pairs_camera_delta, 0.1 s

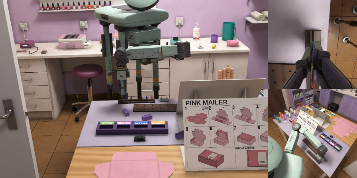R -68 19 1961, 4 93 38, 3 -38 93, 1. Base. Camera 830, -4 -92 -38

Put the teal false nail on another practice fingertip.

position x=+20 y=-33 z=-17 rotation rx=+0.1 ry=+0.0 rz=-0.1 grip=-1 | base forward=+0 left=+0 turn_left=+0.0
